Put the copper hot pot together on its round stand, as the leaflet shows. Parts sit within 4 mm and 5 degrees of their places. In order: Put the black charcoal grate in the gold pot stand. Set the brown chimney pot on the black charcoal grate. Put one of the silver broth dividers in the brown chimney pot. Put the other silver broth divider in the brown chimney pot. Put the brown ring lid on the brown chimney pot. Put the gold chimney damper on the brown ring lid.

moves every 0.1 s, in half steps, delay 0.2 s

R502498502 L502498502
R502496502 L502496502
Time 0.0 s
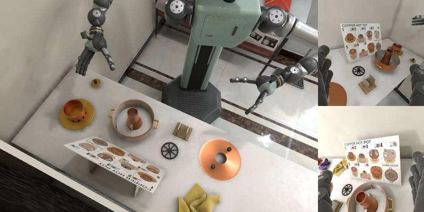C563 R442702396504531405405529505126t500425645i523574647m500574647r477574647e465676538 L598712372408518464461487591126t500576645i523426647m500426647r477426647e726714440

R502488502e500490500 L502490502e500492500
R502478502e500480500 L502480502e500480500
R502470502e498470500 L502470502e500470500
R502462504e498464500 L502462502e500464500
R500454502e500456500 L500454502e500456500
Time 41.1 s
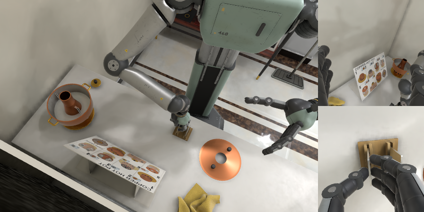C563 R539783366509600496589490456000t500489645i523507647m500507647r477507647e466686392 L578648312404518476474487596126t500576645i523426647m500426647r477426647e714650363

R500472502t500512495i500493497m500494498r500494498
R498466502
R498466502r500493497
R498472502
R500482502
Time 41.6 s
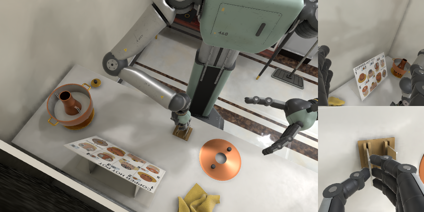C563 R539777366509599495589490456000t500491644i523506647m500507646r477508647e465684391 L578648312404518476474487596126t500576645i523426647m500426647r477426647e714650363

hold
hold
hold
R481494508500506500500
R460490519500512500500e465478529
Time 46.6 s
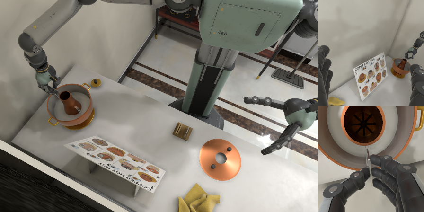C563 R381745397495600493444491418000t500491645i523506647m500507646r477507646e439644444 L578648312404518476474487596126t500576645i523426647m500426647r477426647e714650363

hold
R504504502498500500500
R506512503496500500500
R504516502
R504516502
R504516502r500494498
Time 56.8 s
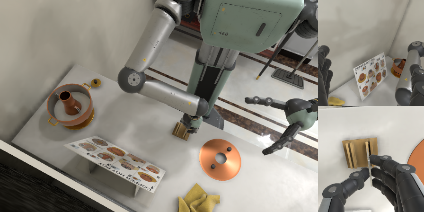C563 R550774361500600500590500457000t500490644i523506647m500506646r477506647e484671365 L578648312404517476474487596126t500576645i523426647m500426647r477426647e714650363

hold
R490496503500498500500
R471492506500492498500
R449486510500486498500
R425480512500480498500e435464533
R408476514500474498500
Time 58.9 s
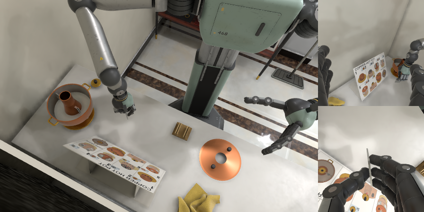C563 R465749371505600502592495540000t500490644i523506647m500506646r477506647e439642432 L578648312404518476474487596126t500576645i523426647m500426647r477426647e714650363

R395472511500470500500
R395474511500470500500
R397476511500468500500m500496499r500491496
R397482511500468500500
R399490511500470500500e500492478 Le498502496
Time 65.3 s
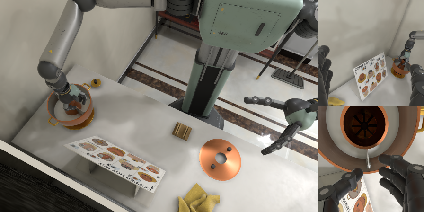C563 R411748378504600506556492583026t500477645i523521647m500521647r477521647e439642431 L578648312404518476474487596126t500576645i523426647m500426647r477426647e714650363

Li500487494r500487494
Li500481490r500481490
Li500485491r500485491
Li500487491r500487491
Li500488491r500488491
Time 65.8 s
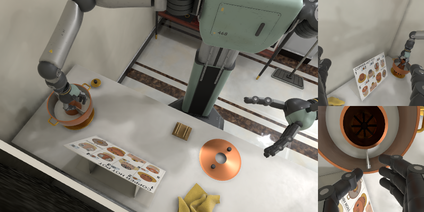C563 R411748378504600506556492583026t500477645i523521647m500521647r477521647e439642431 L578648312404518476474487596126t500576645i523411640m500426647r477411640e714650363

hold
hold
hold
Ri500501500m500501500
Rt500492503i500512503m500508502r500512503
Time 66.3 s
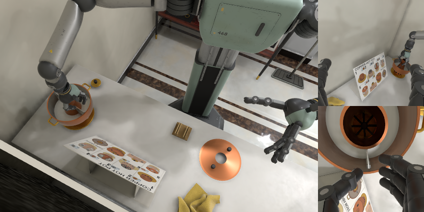C563 R411748378504600506556492583026t500477645i523521647m500521647r477521647e439642431 L578648312404518476474487596126t500576645i523398629m500426647r477398629e714650363

Rt500475505i500534504m500525504r500535504
Rt500461503i500560494m500539502r500561494
Rt500458498i500565481m500541498r500565481
Rt500469496i500547479m500531496r500546479
hold
Rt500488496i500510492r500509493
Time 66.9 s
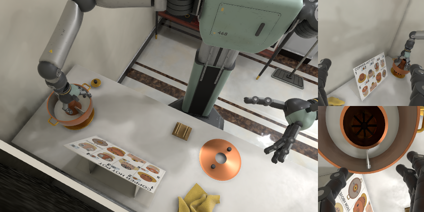C563 R411748378504600506556492583107t500439649i523586641m500563649r477587641e439642431 L578648312404518476474487596126t500576645i523397629m500426647r477397629e714650363

Rr500505496
R506498501t500498498m500498499 L502500502502500500500t500498500m500502500
R523500494500498498500t500504500m500495500 L502504498510496501500t500495500m500505500
R541504487498496498500t500508500m500492500 L501508494522494502500t500492500m500508500
R564510477498494498500t500510500m500491500 L499516488534490503500t500490500m500510500
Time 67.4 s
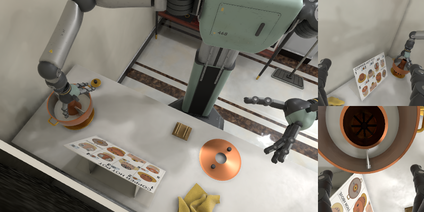C563 R412748378505600506556492583126t500426645i523602629m500572647r477603629e439642431 L578648312405518476474486595126t500574645i523397629m500427647r477397629e714650362

R583512473498494498500t500511499m500490499e501496490 L497520486544486504500t500490500m500510500
R595512466496492496500t500509499m500490499e501498484 L497522486550482504500t500491500m500510500
R601512464494490496500t500507500m500490500e500500480 L497524486552480504500t500493500m500511500
R603512465494490496500t500505500m500490500e502500474 L497526488552480504500t500494500m500511500
R605512465496490496500t500506500m500489500 L497528492554480505500t500494499m500511500
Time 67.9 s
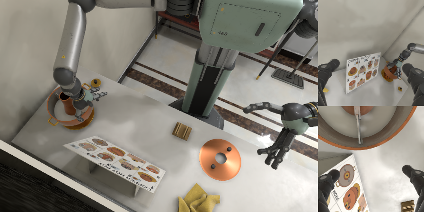C563 R432751370507600505550493586099t500440645i523602629m500557647r477603629e439642429 L576653308407525473464451579100t500561646i523397629m500443647r477397629e711652358

R603512465497490494500t500507500m500489500 L497528494554478505500t500493499m500511500
R601512464497490494500t500508500m500489500 L499528494552478504500t500492499m500511500
R601510464496490496500t500509500m500488500 L500530498552476504500t500492500m500512500
R605510465496490496500t500509500m500495500 L500532500554474503500t500491500m500505500
R603510465496492496500t500509500m500495500e515506439 L502534504552474502500t500491500m500505500
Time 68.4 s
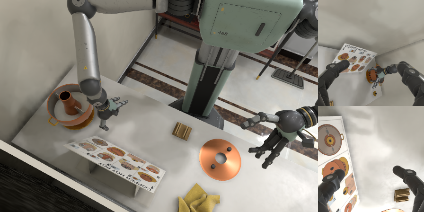C563 R460755359511599502542494591075t500449645i523602629m500541647r477603629e440644418 L575662305411535470455419538074t500551645i523397629m500460647r477397629e707654354

R601510464497492494500t500509500m500496500 L503536506550474502500t500491500m500503500e487500485
R602510462497490494500t500508500 L505540510550472502500t500491500e487500487
R602510462496490496500t500500499m500499500 L507542511550470500500t500499500m500502500
R601512464496490496500t500506499i500498502m500488498r500497502 L507546515548470500500t500494499i500501501m500513497r500501501
R601512464497490494500t500501500i500501500m500499500r500499500 L509548517548468500500t500499500i500500499m500501500r500500499
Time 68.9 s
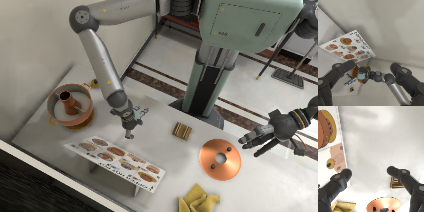C563 R488759349515599500533495594056t500460645i523602629m500534647r477603629e446646400 L576672306418548468454413484056t500540645i523397629m500466647r477397629e704655350

R601512464497490494500t500505500 L512554519548468500500t500495500
R601512464496492496500r500502499 L514556521546466498500t500497500
R601512464496492496500r500500501 L516562525544464498500i500498498r500498498
R602512462497490494500r500500501 L518566530544462498500i500498498r500498498
R602514462497490494500m500501500e564522435 L521574532545460496500
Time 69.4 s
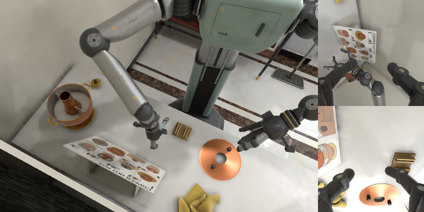C563 R515762338519598499525496597051t500464645i523602630m500532647r477603628e458653382 L579687311428563470466431436050t500536645i523401632m500468647r477401632e701658348

R599516464496490496500e568520438 L523578532543460496500
R599518464496490496500r500501499e571526444 L525586534541460495500i500498498r500498498
R599518464497490494500e575526448 L527592536537458493500
R599518464497490494500 L529594537533458493500i500495495
R597522466496492496500 L531596537531460493500r500497498
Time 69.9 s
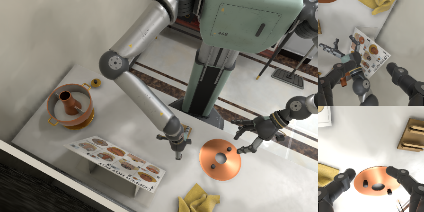C563 R543767327524597499515497599051t500465645i523602630m500533647r477601630e476659365 L585710319442577473495463407050t500535645i523403634m500468647r477403634e699664349

R597526466497492494500 L531596537529462492500
R593532466499490494500 L531598535525464494500r500496497
R583538469498490496500 L531598533521464494500r500496496
R570540476496492496500 L531598533519466492500e498532518
R546540484496496496500 L532600531517466491500r500497497e496532518
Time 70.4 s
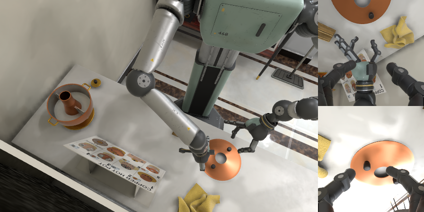C563 R569775317529596500506498600051t500465645i523602630m500533647r477601630e500668356 L594737328456587476529488405050t500535645i523402633m500468647r477400632e700673354

R521534494498498498500 L530598529515468493500
R506518499498498498500 L530598531513470493500
L530596529511472493500
R498498502 L528592526509474493500
L522580520506478495500
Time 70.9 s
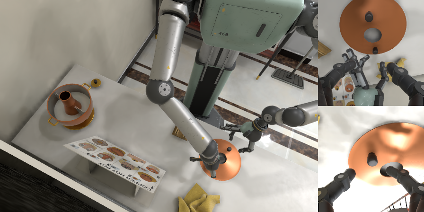C563 R578783314532595500503499600051t500465645i523602630m500533647r477601630e508673356 L603765335470593478556498417050t500535645i523402633m500468647r477401632e700682361

L519564516504482496500
L515544511504488498500r500496496
L507522509502494498500
hold
hold
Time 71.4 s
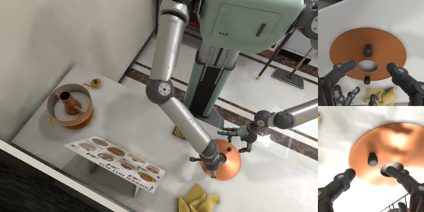C563 R578783314532595499503500600051t500465645i523602630m500533647r477601630e508673356 L609782339477595479569501427050t500535645i523402633m500468647r477401632e699688365

L498498502
hold
hold
R498500504 L498496502
R496500504 L496496504
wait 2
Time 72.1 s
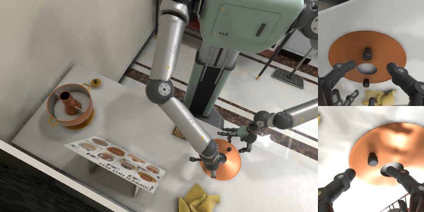C563 R578783314532595499503500600051t500465645i523602630m500533647r477601630e508673356 L609783339477595479569500427050t500535645i523402633m500468647r477400632e699688365

hold
R504512504t500503500i500501499m500496500 L494514503t500497500m500504500r500497497
R507526507t500507500m500493500 L490530503500498500500t500493500m500508500
R507532509t500510500m500490500 L486538503t500490500m500510500
R506530504t500512500m500489500 L488536499t500488500m500511500
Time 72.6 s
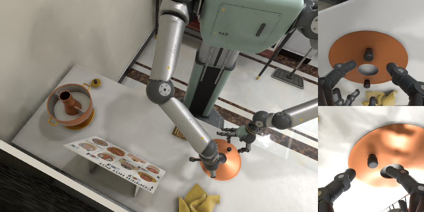C563 R579786314532595500503500600045t500467645i523601631m500530647r477601630e510675356 L608786340477595479569500428045t500533645i523402633m500471647r477401632e697690366

R506526504t500512500m500488500 L490528499t500488500m500512500
R506522504t500512500m500489500 L492522499t500488500m500506500
R504512502t500505500m500495500 L494514499t500495500m500506500
R502506502t500505500m500500499 L498508500t500498500m500504500
Rt500508497i500501499m500486494r500500499 L498504502t500492497i500497497m500515494r500498498
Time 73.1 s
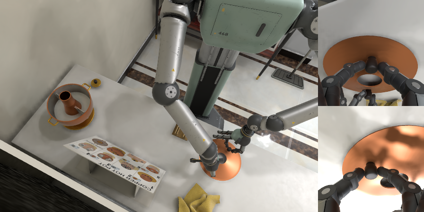C563 R581793315532595499503500600018t500481645i523601631m500517647r477601630e514679357 L606793339477595479569500428018t500519645i523402633m500483647r477401633e694694366

Rt500516493i500498502m500473487r500497502 Lt500484493i500499500m500527487r500501500
R500500504t500522489i500494505m500465481r500494505 Lt500479490i500503502m500531482r500504503
Ri500493506m500466482r500494504 Lt500481491i500505504m500529484r500505504
Ri500493506r500496503 Lt500480491i500506505r500503503
R500496502i500494504r500497502 L498496502i500507505m500531484r500502501
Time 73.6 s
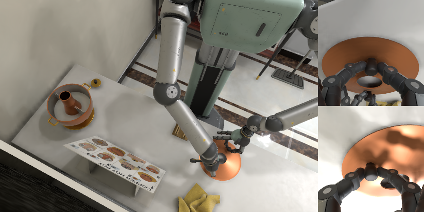C563 R581793315532595499503500600015t500483645i523596635m500515646r477593637e515679357 L606794339477595479569500428014t500518644i523405635m500486646r477408638e693694366

R500486502i500496503 L498486502t500479491i500504503m500532483r500502501e501492492
R500470502i500496502 L498470500i500503502r500504503
R498452502 L498452500i500502501r500506503
R498436504i500497502m500467482r500502499 L498436502t500480491i500501500m500531483r500504502
R498418504i500495503 L498418502i500502501
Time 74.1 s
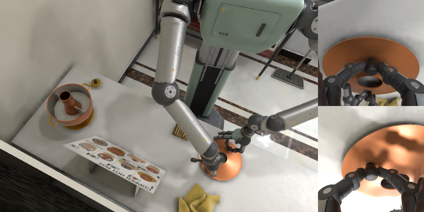C563 R581788315532595499503500600015t500483645i523587641m500515646r477587641e512676356 L606789339477595479569500428014t500517644i523412640m500486646r477413641e695692365

R500404502e469440483 L500404502i500504502m500531484r500503502
R500396500i500498501m500467483 L500394500i500505503r500504502
R498396502i500499500 L498396502
R498404502 L500404502i500504502
R498416502i500498501 L500416502i500502501m500530484r500502501e487470461
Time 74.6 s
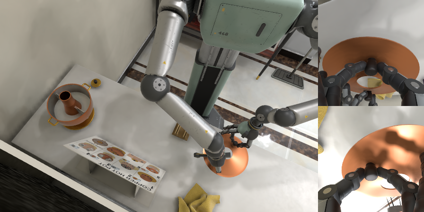C563 R581763315532595499503500600015t500483644i523583643m500515646r477589640e502661353 L606764339477595478569501428014t500517644i523417643m500485646r477419644e697684360

R498438502t500520490i500497501m500468483 L500436502e487466461
R498454502 L500450502t500481492i500502500r500502501e489464463
R498474502 L500472502e492478477
Rt500520491i500498501 Li500502501e495492492
L500498504
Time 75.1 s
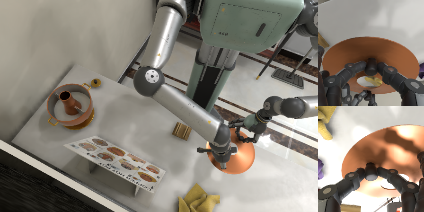C563 R581748315532595499503500600015t500483644i523580644m500515646r477589640e499653352 L606749339477595478569500428014t500517644i523420644m500485646r477421645e695676351

hold
hold
B501498494
B502495484
B503491472
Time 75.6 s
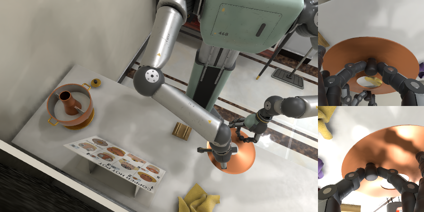C563 R580748315532595499503500600015t500483644i523578645m500515646r477589640e498653353 L605749339477595479569501428014t500517644i523421645m500485646r477421645e694676351

R492498501 B505488461
B506484450
B507481441
B507479435
B507478429
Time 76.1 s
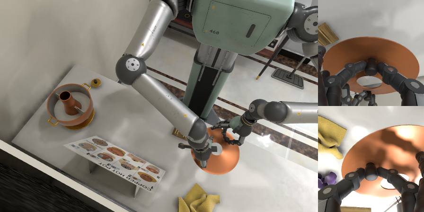C563 R553748316531595494519500598015t500483644i523578645m500515646r477589640e478653367 L582749336474595483557501418014t500517644i523421645m500485646r477421645e671677334

B507477425
B508475421
B508475422
B508476423
B507477427
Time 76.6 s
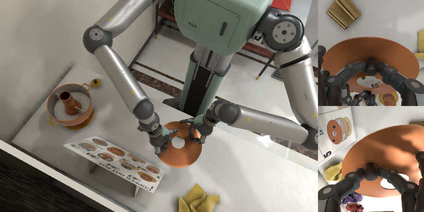C563 R507748331528595486546500589015t500483644i523578645m500515646r477589640e449653400 L540749342470595491531501405014t500517644i523421645m500485646r477421645e625676314

B507478431
B507481438
B506484446
B505486454
B504489465
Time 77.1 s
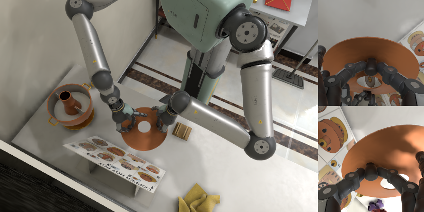C563 R471748353524595479566500575015t500483644i523578645m500515646r477589640e432653435 L505749356469595498507500400014t500517644i523421645m500485646r477421645e582676308

B503492476
B501496488
hold
hold
hold
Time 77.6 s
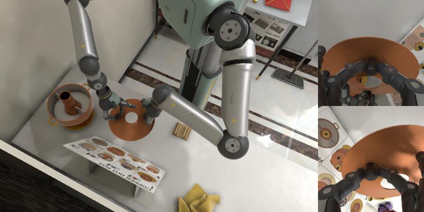C563 R461748363523595477572500570015t500483644i523578645m500515646r477589640e429653446 L495749362469595501499500400014t500517644i523421645m500485646r477421645e568676309

hold
hold
hold
L502496504498500500500
hold
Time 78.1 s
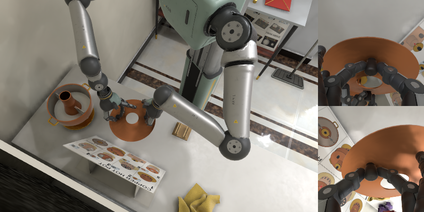C563 R461748362522595477572500570015t500483644i523578645m500515646r477589640e429653446 L496749362469595501499501400014t500517644i523421645m500485646r477421645e568676309

L504498502
L502496502
R497486506500502500500 L498486502500502500500
R491470509500506500500 L492470503500506500500e479472488
R477458516500508500500 L475458506500508500500e455456484
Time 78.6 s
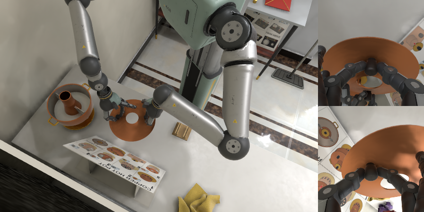C563 R461747362522595477572500569015t500483644i523578645m500515646r477589640e429653446 L496748362469595500499500400014t500517644i523421645m500485646r477421645e568676308

R456454524500512500500 L457454510500512500500e439450485
R435456533500514500500 L435456515500514500500e420446491
R416462539500518500500 L414460519500516500500e408438496
R408470542500518500500 L404468520500518498500e405438504
R406474544502518500500 L402474520500520498500e412458517
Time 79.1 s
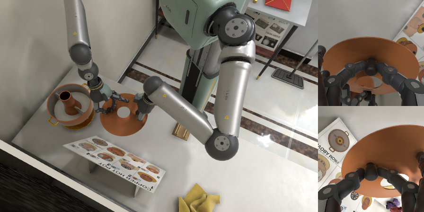C563 R447737369519595475580499560015t500483644i523578645m500515646r477589640e423646457 L481737364469595504487500401014t500517644i523421645m500485646r477421645e549662306

R404480544502520500500 L400480522502520500500e422482525
R404484544500520500500 L398484521502518502500e425494532
R404490544500520500500 L396488521500518502500e423496538
R404494544502520500500 L396492521500520502500e424494542
R404498544502518500500 L394496523502520500500e424494548
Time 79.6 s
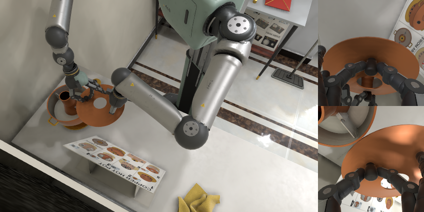C563 R421732380515595473589499545015t500483644i523578645m500515646r477589640e420642471 L453733370471595511470501405014t500517644i523421645m500485646r477421645e527656313

R406500542500518502500 L396500521502518500500e425494554
R408504542500518502500 L398504521500518502500
R412506541502518500500 L400508520500518502500
R423512536502518500500 L410512516500516502500
R438516527500514502500 L425514514500512502500
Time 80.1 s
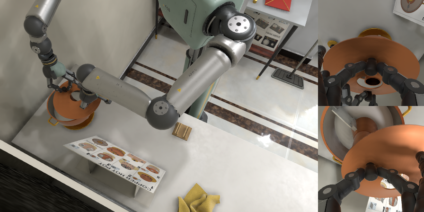C563 R394733392511595472596498529015t500483644i523578645m500515646r477589640e419642477 L425734376474595517453503412014t500517644i523421645m500485646r477421645e507654329

R456518520500512502500 L447518510500510502500
R475520514502508500500 L467518505500508502500
R492514505502504500500 L486514501
R502504500500502502500
hold
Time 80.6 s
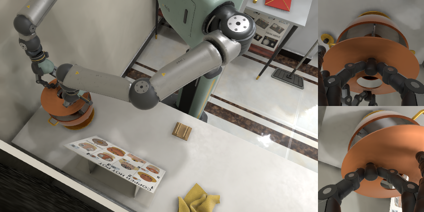C563 R382739397508595471598497520015t500483644i523578645m500515646r477589640e419645475 L411739379475595519445503417014t500517644i523421645m500485646r477421645e497654341

hold
R506498501m500469484
R508504501 L504504500502502500500
R510510499502502498500 L506510499
R508512499 L506512499
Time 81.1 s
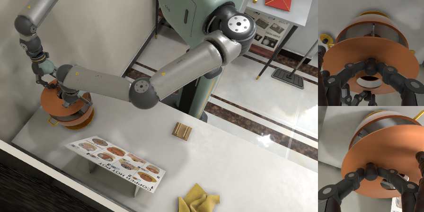C563 R382739397507595471598498519015t500483644i523578645m500515646r477589640e419646476 L411740379475595520444503417014t500517644i523421645m500485646r477421645e498655341

R508512499 L504512498500500500500
R506512499 L504512500
R506512499 L504510502
R506508501 L504508502
R506506501 L504506500
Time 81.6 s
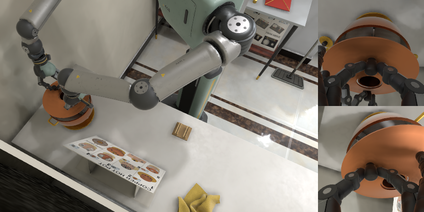C563 R383744397508596472598497518015t500483644i523578645m500515646r477589640e419648474 L411744378476595520444503417014t500517644i523421645m500485646r477421645e498657342

R506502499
hold
hold
hold
R506508501 L502508502
R506520501 L502522502
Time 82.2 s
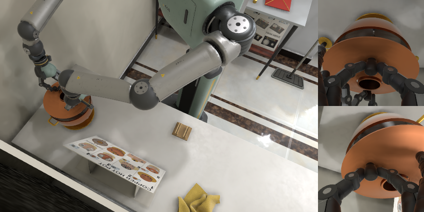C563 R383745397508596472598497518015t500483644i523578645m500515646r477589640e420648474 L411745378476595520444503417014t500517644i523421645m500485646r477421645e498658342

R506530499 L504532502
R504532498 L502532500
R506528499 L502526500
R506522499 L504520500
R506514499 L504512500
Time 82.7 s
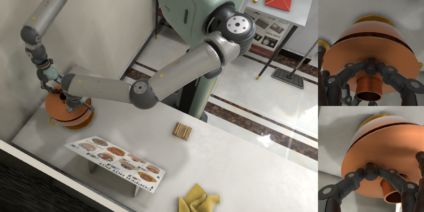C563 R382753397508596472598497518015t500483645i523578645m500515646r477589640e420653472 L411753378476595520444503417014t500517644i523421645m500485646r477421645e497662345

R508508501 L504508500
hold
R506498501
hold
hold
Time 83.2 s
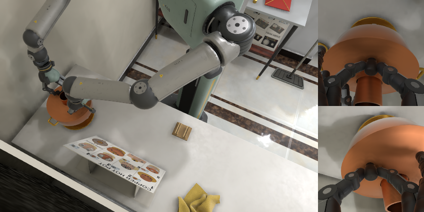C563 R383755397508596472598497518015t500482645i523578645m500515646r477589640e421654471 L411756378476595520444503417015t500518644i523421645m500485647r477421645e497663345

Rt500510496m500484494 Lt500490496m500516493
R506496501t500501500m500499500 Lt500501500m500501500
Rt500499500m500501500 L502494502m500499500
R504494500 L504492502
R504478504t500500499m500501499 L508480499t500501500
R503460512500502500500t500500499 L513466493m500500499
R508442521500510502500t500496500i500502499m500505500r500501499 L517450487t500505500i500498499m500496500r500498499
R520438528500518502500t500492500i500513493m500509500r500507495 L521442486t500508500i500488493m500491500r500488493
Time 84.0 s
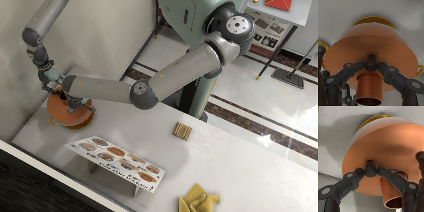C563 R383751398508596472598497518019t500481644i523578645m500517646r477589640e420652474 L412752378475595520444503417019t500520645i523421645m500483647r477421645e498661343

R540456544498528500500t500489500i500516491m500511500r500510492 L519448490t500511500i500486492m500488500r500483490
R557488559500534500500t500487500i500518489m500511500e502498595 L513464493t500508500i500486492r500484489
R564512568500536500500t500491500i500512491m500508500r500507494e506510589 L508480497t500504500i500487491m500495500r500489492
R565528564500534500500i500508493e513518581 Lr500492494
R561538559500534500500i500505496e515520565 Li500496497
